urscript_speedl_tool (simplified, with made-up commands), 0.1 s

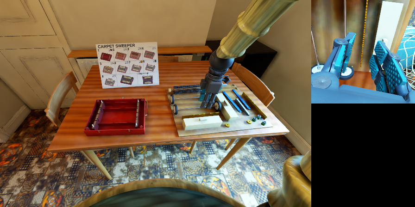R 255 465 485, -1 100 0, -7 0 -100, 39. Base. Head -8 44. Camera 1372, 0 70 71, 100 0 0

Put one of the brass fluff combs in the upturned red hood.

speedl(in_tool([0.007, -0.001, 0.082, -0.02, 0.00, -0.53]), a=5)
rq_move(173)
set_base([0.000, 0.000, 0.00])
set_head([0.00, 0.00])
